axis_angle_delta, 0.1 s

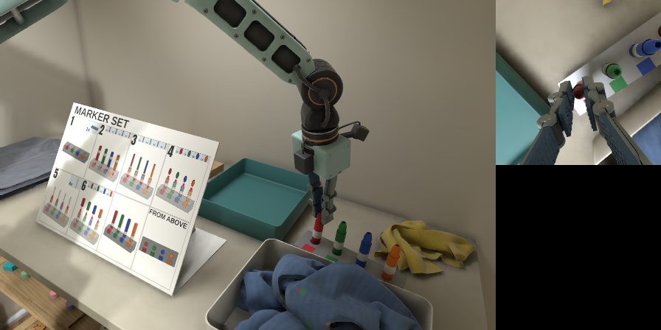R 571 -374 121, 23 -12 -97, -49 -87 -1, 14. Base. Camera -10 -490 494, 80 41 -44, 48 -87 6

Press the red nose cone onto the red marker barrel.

position: -0.1 0.0 -1.0; rotation: 0.51 0.84 -0.15 0.5; gripper: 0.8
base: 0.0 0.0 0.0
